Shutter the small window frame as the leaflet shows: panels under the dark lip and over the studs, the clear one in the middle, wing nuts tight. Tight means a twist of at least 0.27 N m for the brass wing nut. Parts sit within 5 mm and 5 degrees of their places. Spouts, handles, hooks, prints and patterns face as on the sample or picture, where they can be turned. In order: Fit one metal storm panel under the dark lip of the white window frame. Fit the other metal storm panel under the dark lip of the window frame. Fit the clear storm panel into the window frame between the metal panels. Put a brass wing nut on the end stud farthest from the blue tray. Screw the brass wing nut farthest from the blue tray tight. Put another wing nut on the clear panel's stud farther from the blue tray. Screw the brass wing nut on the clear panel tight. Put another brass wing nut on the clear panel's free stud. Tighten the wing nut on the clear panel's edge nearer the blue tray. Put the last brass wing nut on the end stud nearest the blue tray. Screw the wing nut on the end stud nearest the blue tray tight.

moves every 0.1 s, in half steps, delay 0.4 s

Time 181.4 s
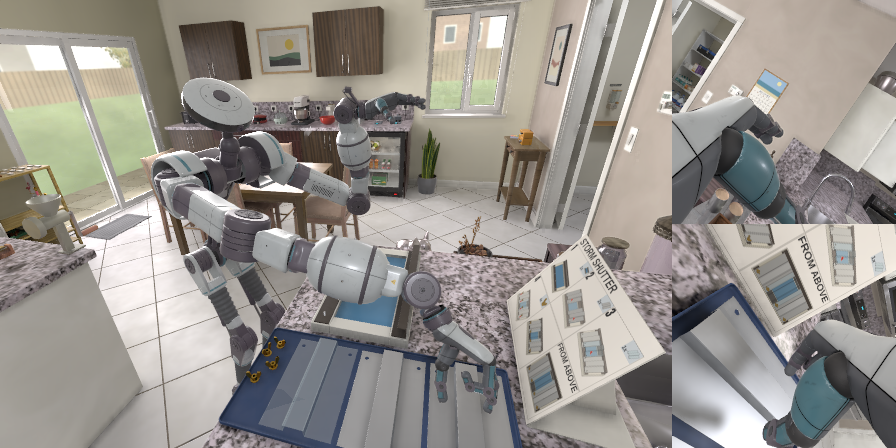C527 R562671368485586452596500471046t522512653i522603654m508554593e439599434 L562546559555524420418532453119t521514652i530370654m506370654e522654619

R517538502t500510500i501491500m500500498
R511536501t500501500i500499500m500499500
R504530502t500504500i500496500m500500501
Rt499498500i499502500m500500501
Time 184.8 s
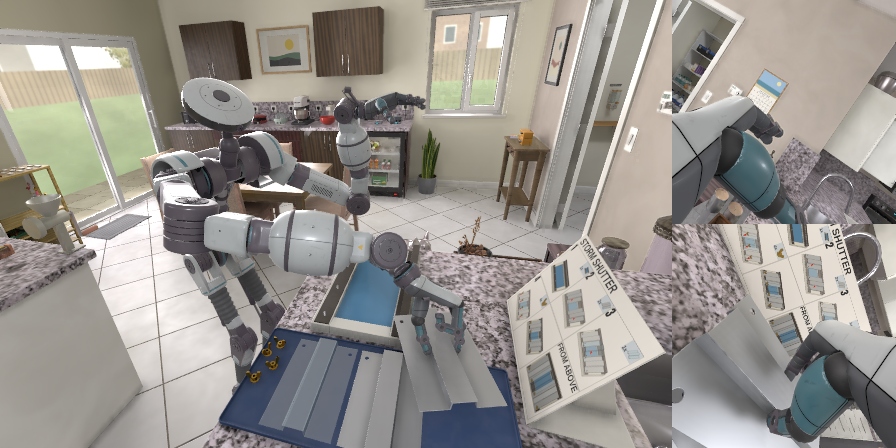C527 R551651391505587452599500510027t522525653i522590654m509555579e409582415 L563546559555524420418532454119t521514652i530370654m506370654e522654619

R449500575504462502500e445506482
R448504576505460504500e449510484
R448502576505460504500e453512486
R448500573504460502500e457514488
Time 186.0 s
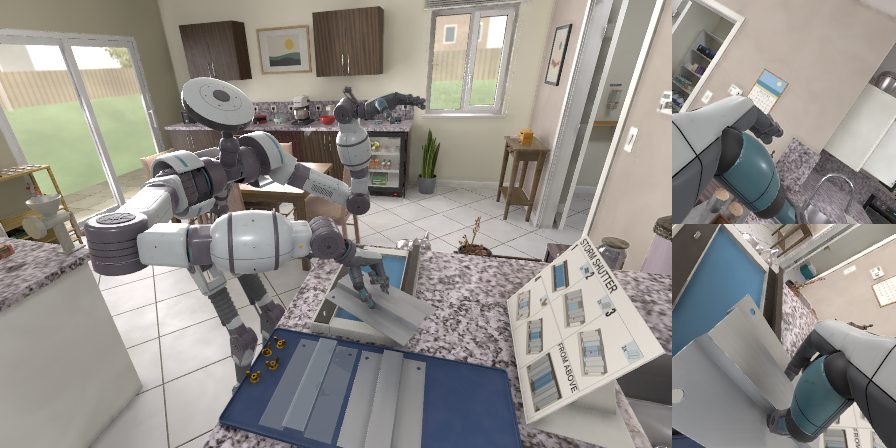C527 R520651437534590473561500579027t522525653i522590654m509556579e379587405 L563546559555524420418532454119t521514652i530370654m506370654e522654619

R470542546502474503500e500526500
R477560533502482503500e506532501
R491550517
R496540505
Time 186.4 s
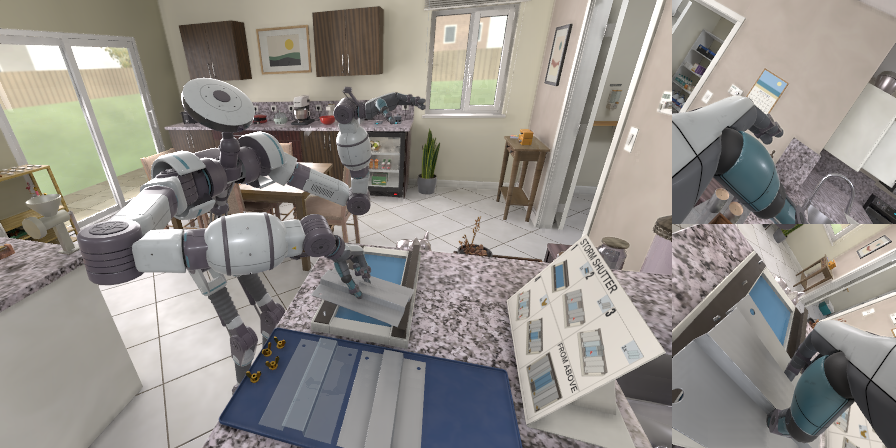C527 R511654451538591483540500592027t522525653i522590654m509556579e376591404 L563546559555524420418532454119t521514652i530370654m506370654e522654619

R500520500
hold
hold
hold
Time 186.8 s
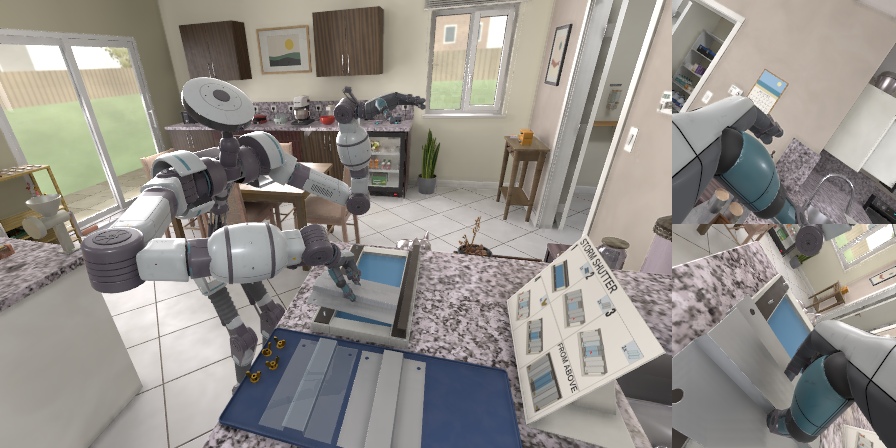C527 R507664457539591488530500595027t522525653i522590654m509556579e376597404 L563546559555524420418532454119t521514652i530370654m506370654e522654619

R504506499499500498500
R509514498498500494500
R513514497
R515508496499500496500
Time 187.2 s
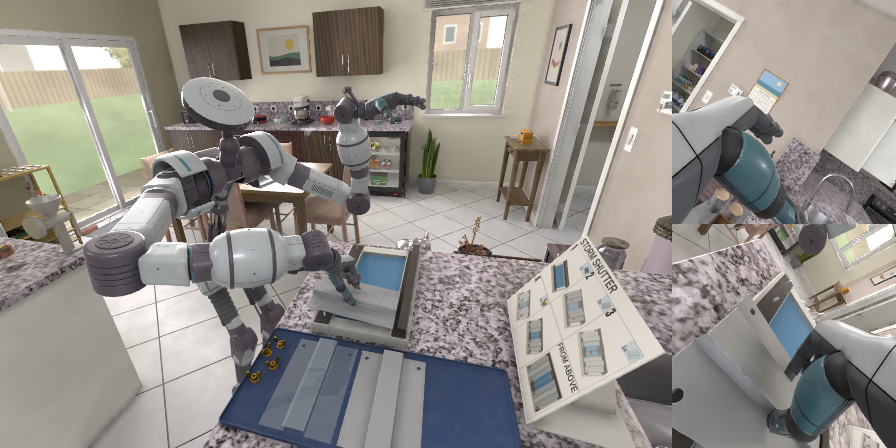C527 R507666457539591488530500595027t522525653i522590654m509556579e376597404 L563546559555524420418532453119t521514652i530370654m506370654e522654619

R519502495
R519502495499500498500
R519500495499500498500
R516500495499500498500e511496501
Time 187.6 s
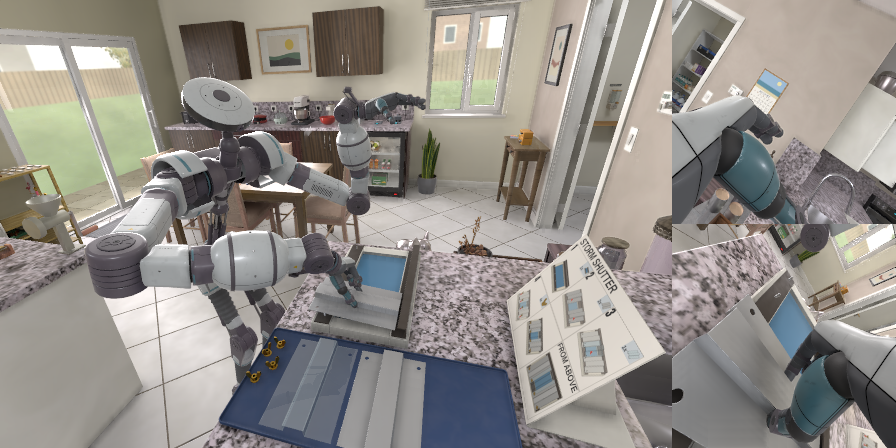C527 R509668456541590487530500595027t522525653i522590654m509556579e378599404 L563546559555524420418532453119t521514652i530370654m506370654e522654619

R510500497499500498500e508494501
R503498500
hold
hold
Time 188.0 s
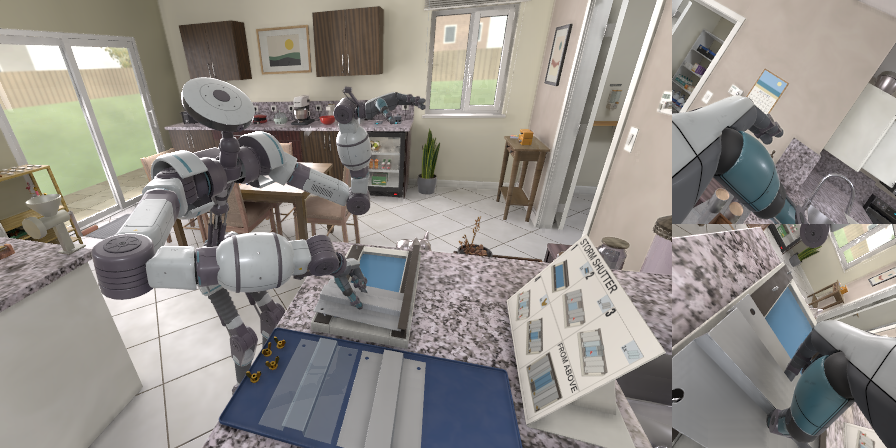C527 R513669455543590487530500595027t522525653i522590654m509556579e381600405 L563546559555524420418532453119t521514652i530370654m506370654e522654619

R497502500500500497500
R497506500
R497508500499500496500
R497506500499500496500
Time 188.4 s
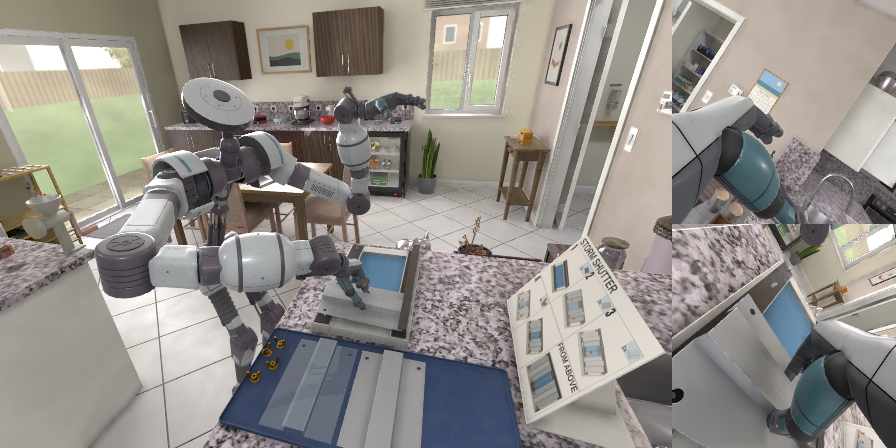C527 R514669455543589486530500595027t522525653i522590654m509556579e381599405 L563546559555524420418532453119t521514652i530370654m506370654e522654619

R497506500499500496500
R497508500499500496500
R498508501498500494500
R498508501
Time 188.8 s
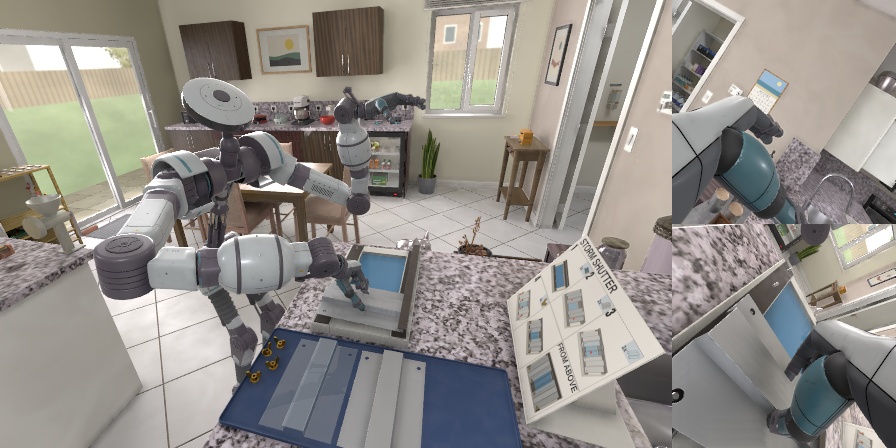C527 R514670455545588486530500595027t522525653i522590654m509556579e379600404 L563546559555524420418532453119t521514652i530370654m506370654e522654619

R498504501
R498502501499500498500
hold
R500500500
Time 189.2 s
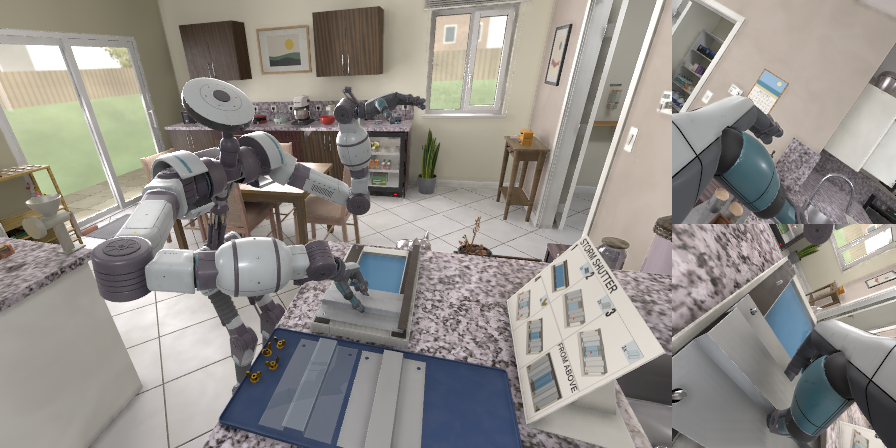C527 R514672455548586485530500595027t522525653i522590654m509556579e378602404 L563546559555524420418532454119t521514652i530370654m506370654e522654619

Rt502527493i504474493
Rt500509499i501491499
Rt500499500i500501500
R500498500
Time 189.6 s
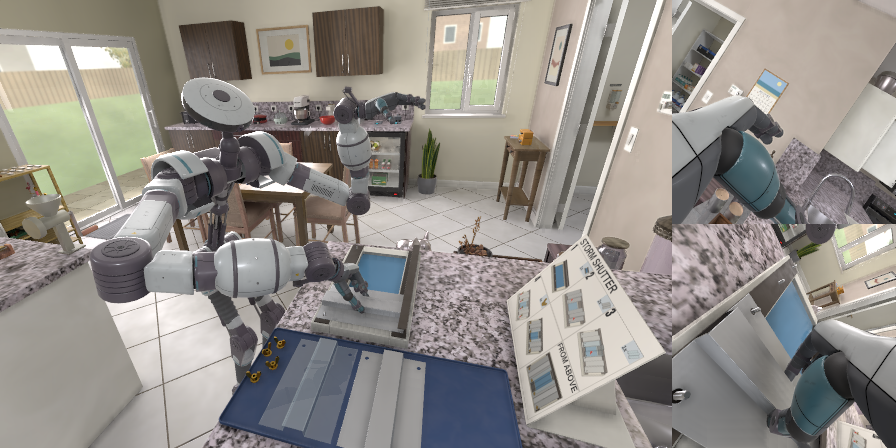C527 R513672455549586485530500595027t522525653i522590654m509556579e378602404 L563546559555524420418532453119t521514652i530370654m506370654e522654619

hold
R500498500t500499500i500500499
R500496500t500498500i500502500
Rt500493500i500507500m500499504
Rt500491500i500510501m500499508
Rt500492500i500509500m500498509
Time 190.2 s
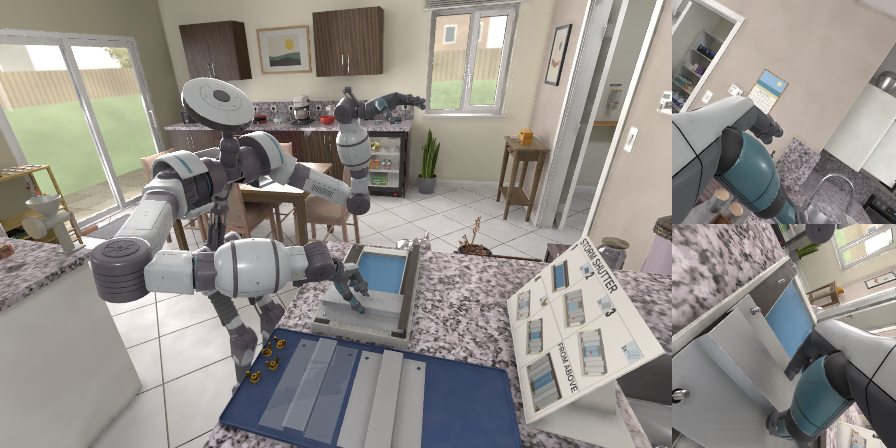C527 R514672455549586485530500595031t522522653i522593654m509556579e378602404 L563546559555524420418532453119t521514652i530370654m506370654e522654619

Ri500504500m500500508
Rm500500506
R500490500
R500476500
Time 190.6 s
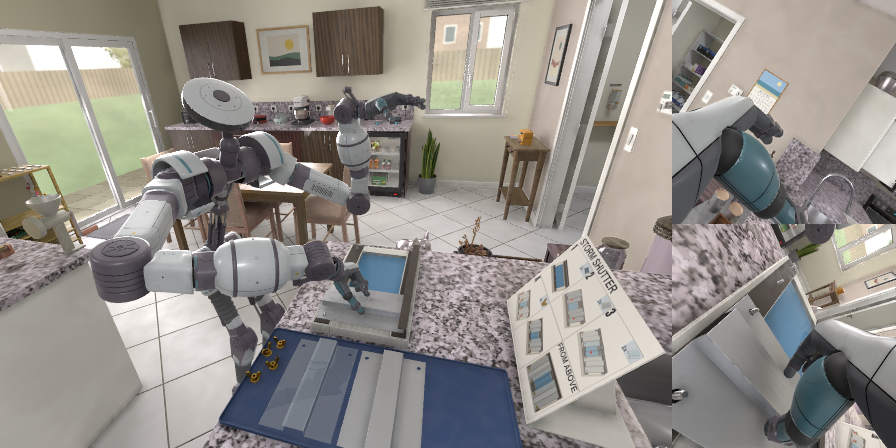C527 R514671455549586485530500595044t521514653i522602655m509554586e378602404 L563546559555524420418532453119t521514652i530370654m506370654e522654619

R502454496500502500500e496474498
R501438489500506500500e493462498
R504434472500518500500
R506448452501530502500
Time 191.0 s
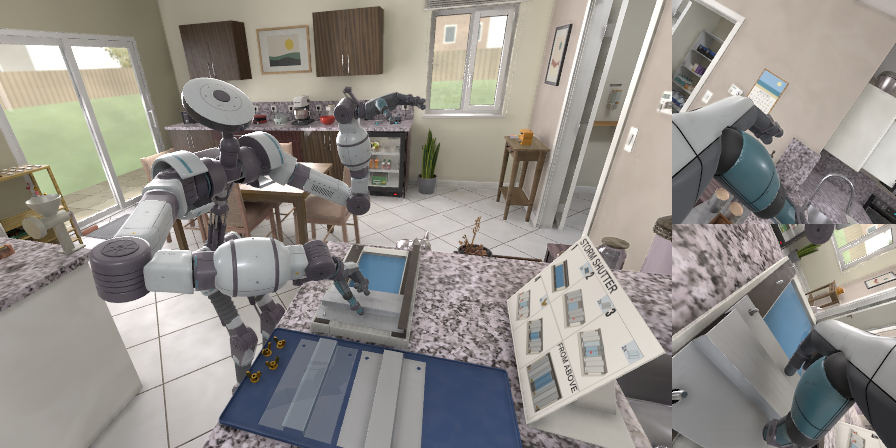C527 R514669455549586485530500595046t522512653i522603655m509554592e377601404 L563546559555524420418532453119t521514652i530370654m506370654e522654619

R507468441501538502500
R509482437500538500500
R509490437499538498500
R509494437499540498500e493474501
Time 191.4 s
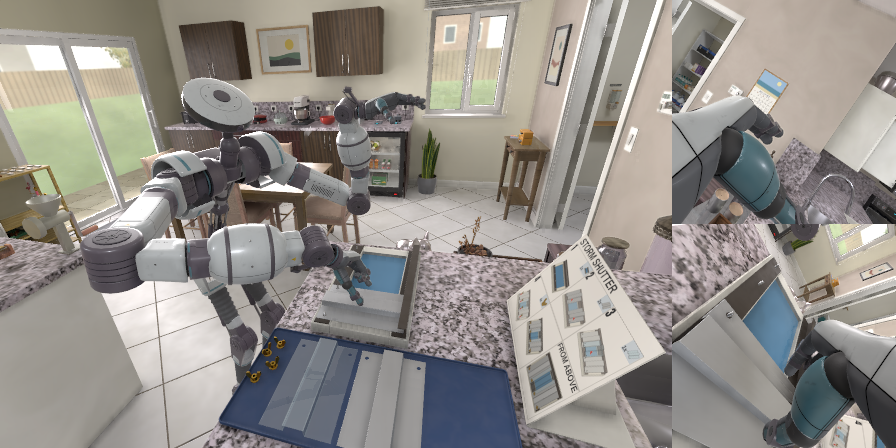C527 R514658450546586479541500591046t522512653i522603655m509554592e375593404 L563546560555524420418532453119t521514652i530370654m506370654e522654619

R509496440500540500500
R509498440498540501500
R509500437498538501500
R509502437500538500500
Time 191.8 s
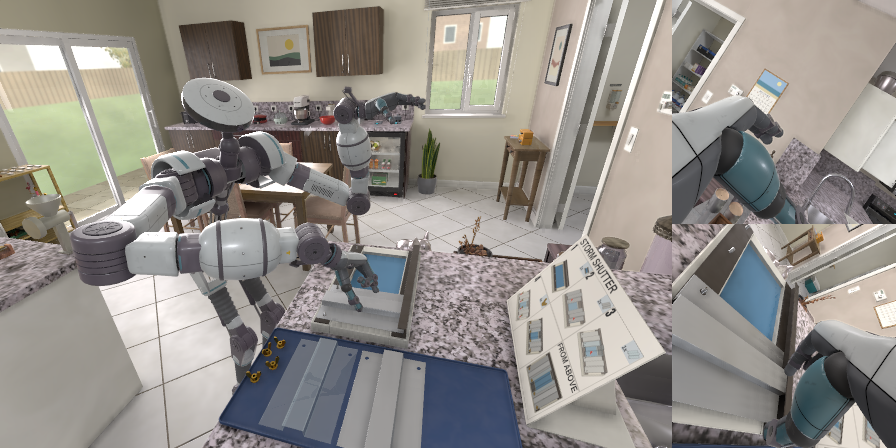C527 R516655436539586468564499577046t522512653i522603655m509554592e373589404 L563546559555524420418532453119t521514652i530370654m506370654e522654619

R509502437499540498500
R509500437497540500500
R511500439497538500500e518496504
R511500439500538500500
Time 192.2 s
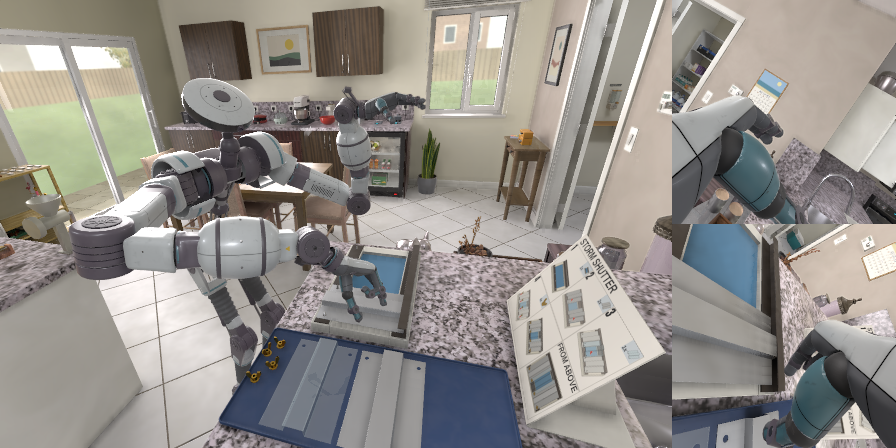C527 R517655423528587459582500557046t522512653i522603655m509554592e373587404 L563546559555524420418532453119t521514652i530370654m506370654e522654619

R512500437500540500500
R509504437498540501500
R512500437497538500500
R511502436497538500500
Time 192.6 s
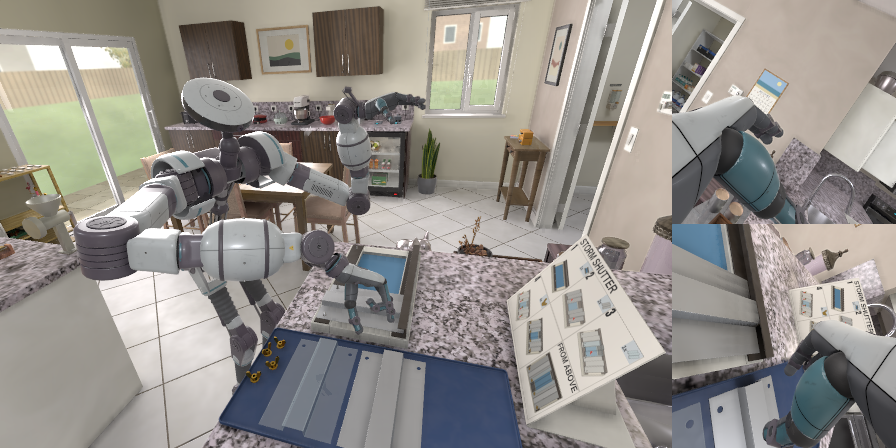C527 R519654410516587453595500532046t522512653i522603655m509554592e376586404 L563546559555524420418532453119t521514652i530370654m506370654e522654619

R509508437500538500500
R510514441500536500500e536502507
R510522444498534501500
R509532447498532501500
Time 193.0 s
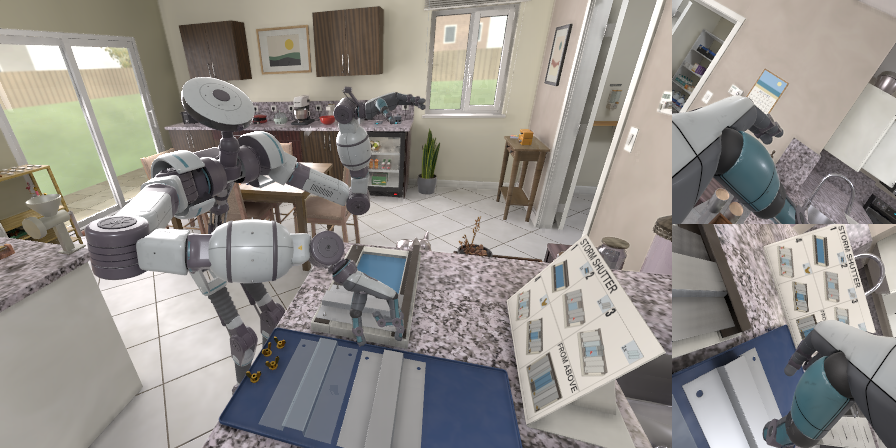C527 R520655397502587450600500505046t522512653i522603655m509554592e382588405 L563546559555524420418532453119t521514652i530370654m506370654e522654619

R505548458498526501500
R504562472497518500500
R502562486
R501548494e510518503
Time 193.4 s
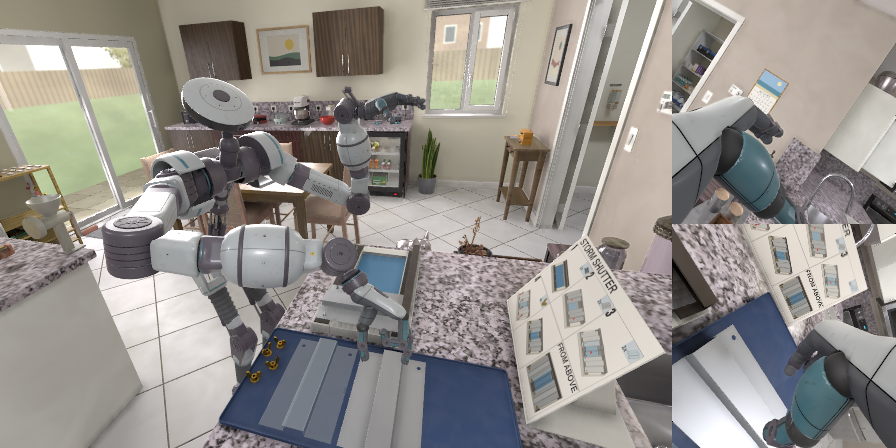C527 R522659385490587452598500480046t522512653i522603655m509554592e389590407 L563546560555524420418532453119t521514652i530370654m506370654e522654619

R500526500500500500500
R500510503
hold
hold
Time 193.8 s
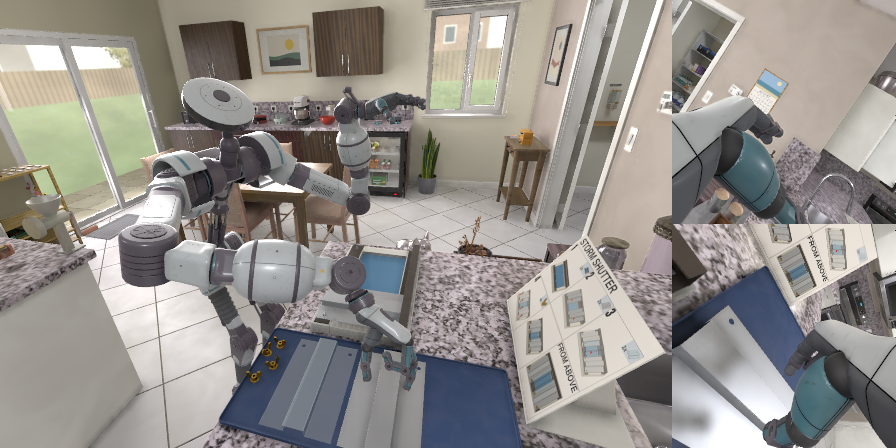C527 R522671381486587452596500472046t522512653i522603655m509554592e393595408 L563546559555524420418532453119t521514652i530370654m506370654e522654619

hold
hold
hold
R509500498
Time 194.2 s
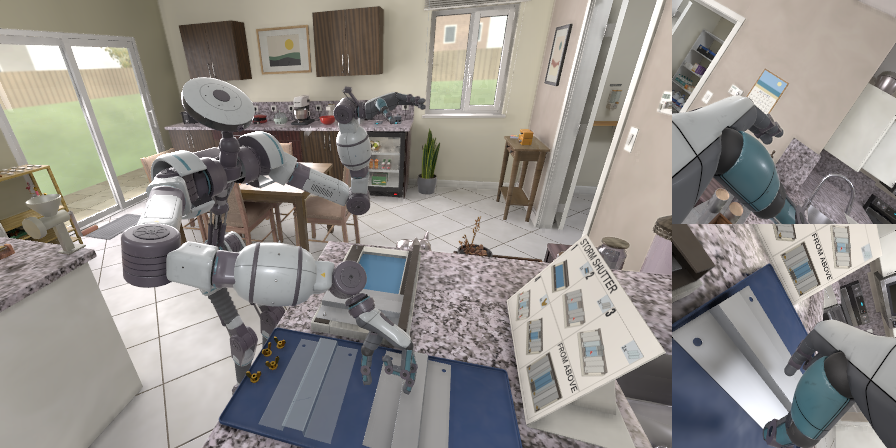C527 R522672381486587453596500472046t522512653i522603655m509554592e393595408 L563546560555524420418532453119t521514652i530370654m506370654e522654619

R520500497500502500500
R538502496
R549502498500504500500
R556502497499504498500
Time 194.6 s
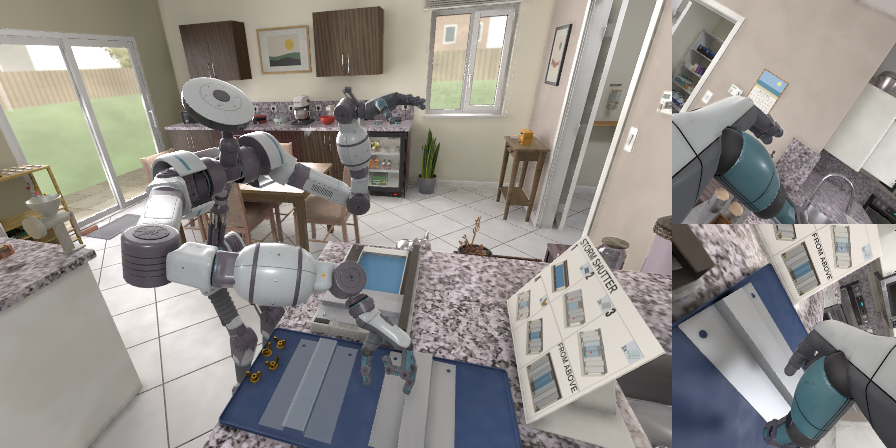C527 R522672381486587453596500472046t522512653i522603655m509554592e394596408 L562546559555524420418532453119t521514652i530370654m506370654e522654619

R555502495497504500500e556504523
R542502495e546500520
R528498496500502500500
R513496497
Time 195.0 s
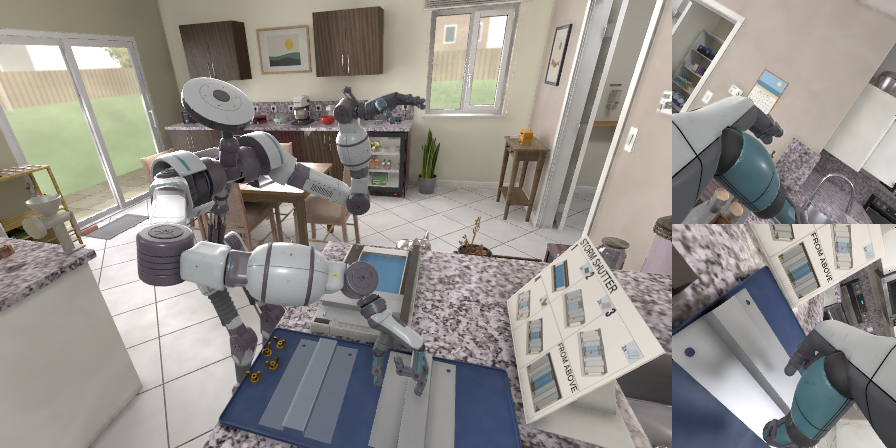C527 R531672380485587453595500469046t522512653i522603655m509554592e403597411 L563546559555524420418532453119t521514652i530370654m506370654e522654619

hold
R500502500499500498500
hold
hold
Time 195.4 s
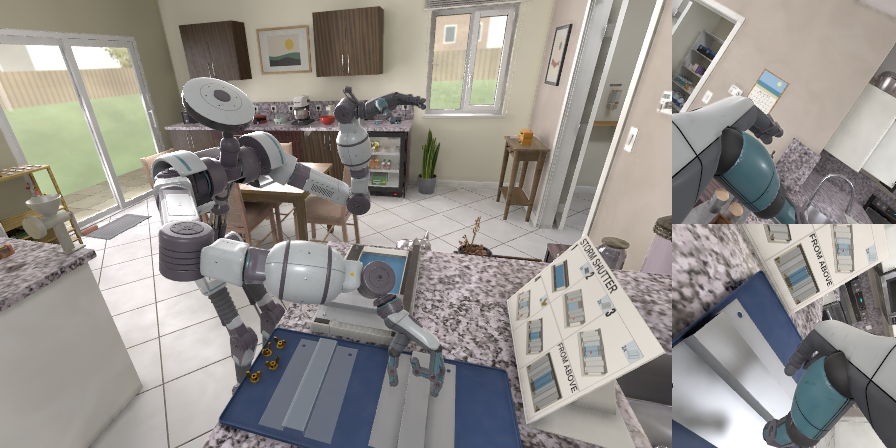C527 R538672379483587453595501468046t522512653i522603655m509554592e410597414 L563546560555524420418532453119t521514652i530370654m506370654e522654619

R506508501t500502500i500498500
R510516500t500506500i500495500
R510528500t500509500i500492500m500500499
R507530499t500501500i500499500m500500501
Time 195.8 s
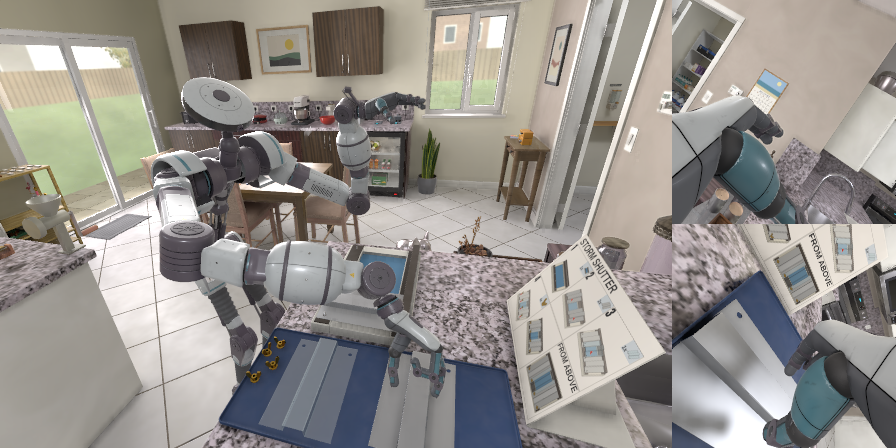C527 R538673379484587453595500468046t522512653i522603655m509554592e410597414 L563546559555524420418532453119t521514652i530370654m506370654e522654619

R503530498t500501500i499500500
R500524497t500499500i500501500
R500514500
hold
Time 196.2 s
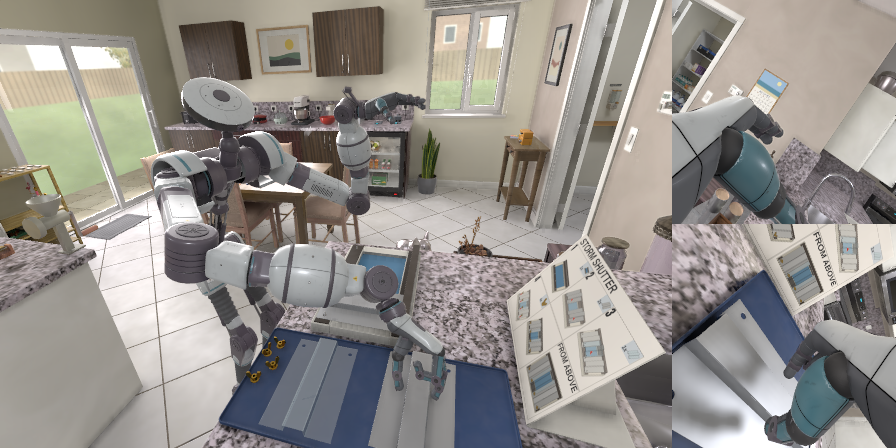C527 R540677379484587453595500468037t522518653i522597655m509554592e412600416 L563546559555524420418532453119t521514652i530370654m506370654e522654619

hold
hold
Rt500502500i500498500
Rt500505500i500495500
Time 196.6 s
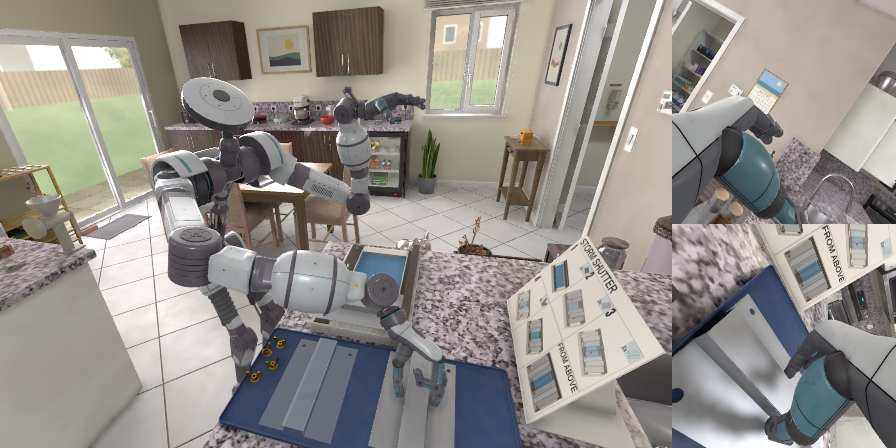C527 R540680379484587453595500468038t522518653i522599655m509554593e413602416 L563546559555524420418532453119t521514652i530370654m506370654e522654619

Ri500495500
Rt500504500i500495500
Rt500504500i501495500
Rt500504500i501495500
Rt500506499i500493499m500500499
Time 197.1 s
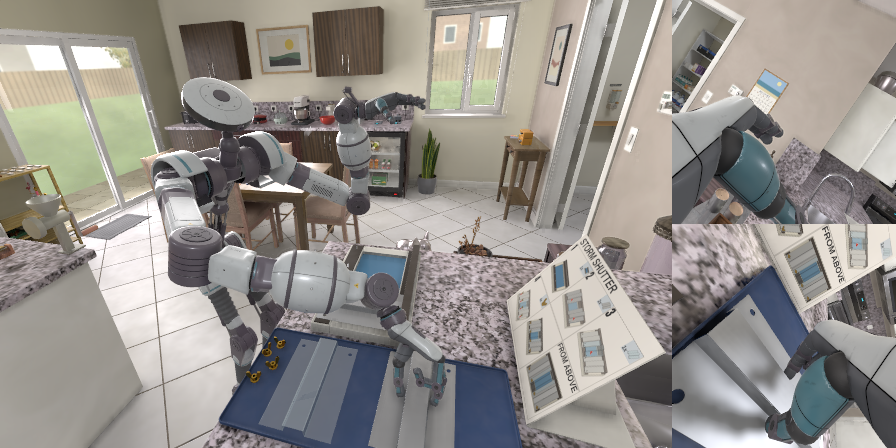C527 R540680379484587453595500468032t522521653i522594655m509554593e413602416 L563546559555524420418532453119t521514652i530370654m506370654e522654619

Rt501519496i502481496m500500497
Rt503531492i505469492m500499496
Rt503534491i505467490m500500496
R500498500t503535490i506465489m500500496
R500486500m500500496
R500470500t503535490m500500496e498478497
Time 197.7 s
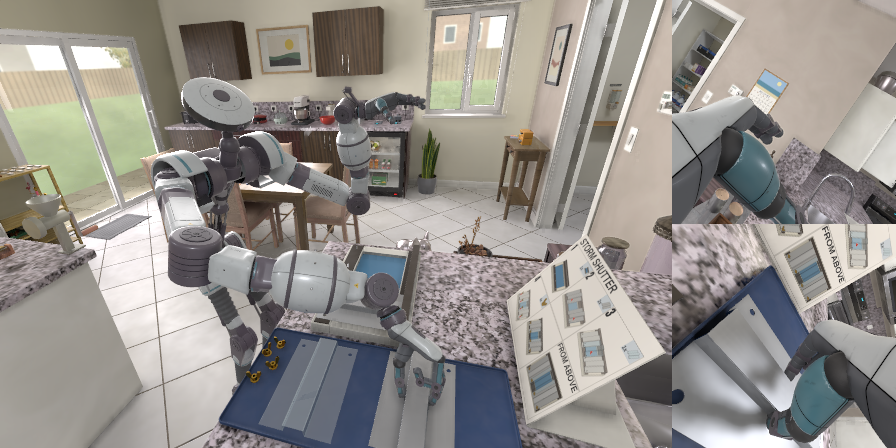C527 R540680379484587453595500468027t522524653i522591655m509554591e413602416 L563546559555524420418532453119t521514652i530370654m506370654e522654619

R500444500m500500496
R498422504
R497404522500494500500m500500496
R496404544500486500500e474448490
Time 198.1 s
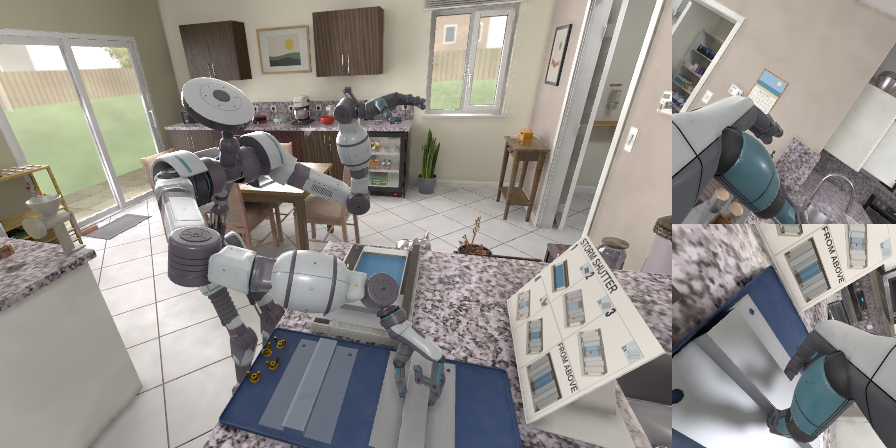C527 R540679379484587453595500468026t522525653i524590655m509554586e412601416 L563546559555524420418532453119t521514652i530370654m506370654e522654619

R491420570501478502500
R490438591503472500500t504535490m500502498
R488464605503466500500
R488476611503464500500e467484487
